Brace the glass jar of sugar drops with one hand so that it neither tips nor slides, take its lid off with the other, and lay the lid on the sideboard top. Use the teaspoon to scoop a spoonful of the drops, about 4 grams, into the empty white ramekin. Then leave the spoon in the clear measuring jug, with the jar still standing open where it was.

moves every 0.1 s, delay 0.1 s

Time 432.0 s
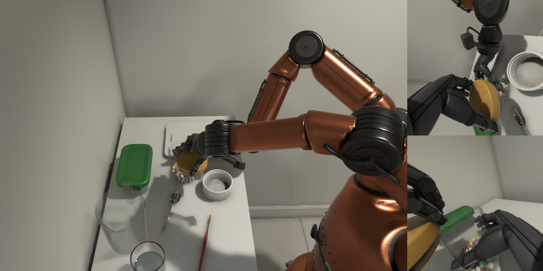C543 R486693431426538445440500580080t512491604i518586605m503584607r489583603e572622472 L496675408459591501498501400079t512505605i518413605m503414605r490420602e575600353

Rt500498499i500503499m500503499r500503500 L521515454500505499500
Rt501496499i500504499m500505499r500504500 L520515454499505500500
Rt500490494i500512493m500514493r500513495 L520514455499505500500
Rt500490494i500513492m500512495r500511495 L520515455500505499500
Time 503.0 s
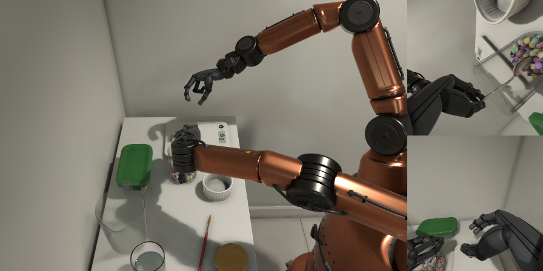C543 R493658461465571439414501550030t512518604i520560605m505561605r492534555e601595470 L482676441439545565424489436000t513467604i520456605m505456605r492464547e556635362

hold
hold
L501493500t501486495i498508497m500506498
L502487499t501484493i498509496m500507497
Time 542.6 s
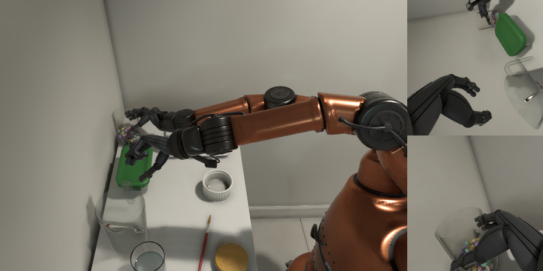C543 R436692473409536480479500598080t512489603i518589604m504585606r490584603e559667466 L463647381433562459559510420041t513487604i520434605m506434605r492466555e581602372

Rt498489494i500513492m500513494r500513495
R500500500t499488493i500508495
Rt501492495i500504497r500509495
Rt501499499i500501498
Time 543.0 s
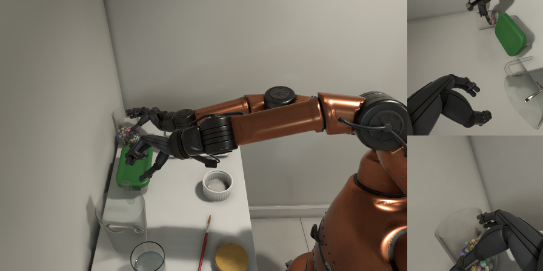C543 R436692473409536480479500598080t511478598i518597601m504597601r490597598e559667466 L463647381433562459559510420041t513487604i520434605m506434605r492466555e581602372

Rt501502501i500502498m499501500
hold
Rt500501500i500503497
Ri500503497
Ri500503497
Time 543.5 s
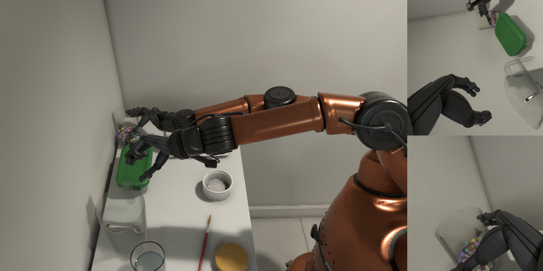C543 R436692473409536480479500598080t512480598i517596601m503599600r489599597e559667466 L463647381433562459559510420041t513487604i520434605m506434605r492466555e581602372

Ri500503497
Ri500503497
R502499500i500503497
R510495502500500499500i500503497
R518491504i501503497
R524488505i501503497
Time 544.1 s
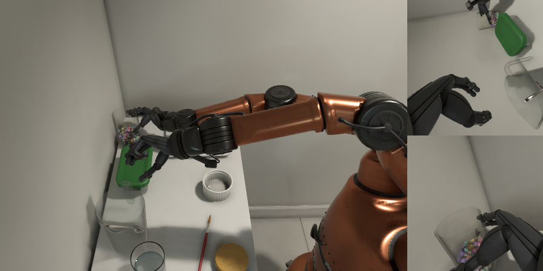C543 R439691473409537480479500598080t512480598i517596601m503599600r489599597e563665471 L463647381433562459559510420041t513487604i520434605m506434605r492466555e581602372

R526486505i500503497
R527483505i500503497
R529480506i500503497e525488526
R531478506i500503497
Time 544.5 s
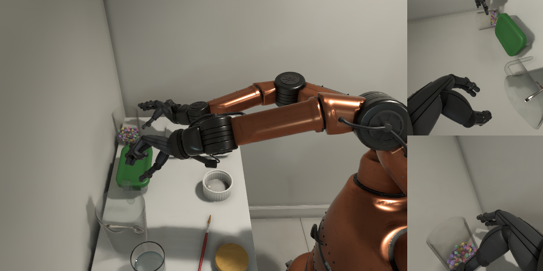C543 R451684476409537480479500598080t512480598i517596601m503599600r489599597e572660483 L463647381433562459559510420041t513487604i520434605m506434605r492466555e581602372

R530478506i500503497
R524481505i500503497
R516487503i500503497
R508493502i501503497
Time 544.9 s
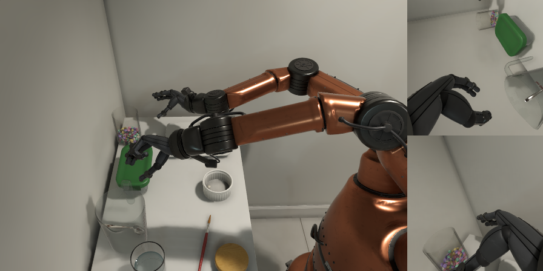C543 R462676478409537480479501598080t512480598i517596601m503599600r489599597e581653491 L463647381433562459559510420041t513487604i520434605m506434605r492466555e581602372

R502498501i501503497
Ri501503497
Ri500503497
Ri500503497
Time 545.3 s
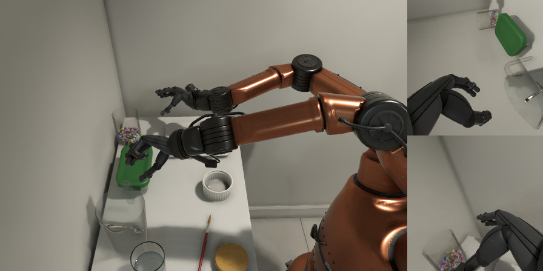C543 R463675479409537480479501598080t512480598i518596601m503599600r489599597e582653491 L463647381433562459559510420041t513487604i520434605m506434605r492466555e581602372

Ri500503497
Ri500503497
Ri500503497
Ri500503497
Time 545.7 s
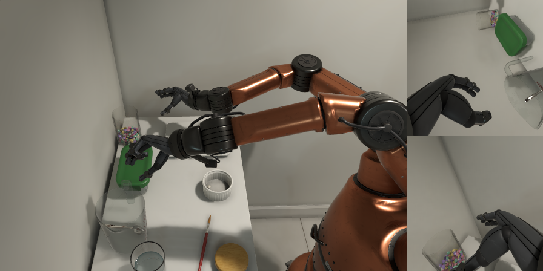C543 R463675479409537480479501598080t512480598i517596601m503599600r489599597e582653491 L463647381433562459559510420041t513487604i520434605m506434605r492466555e581602372

Ri500503497
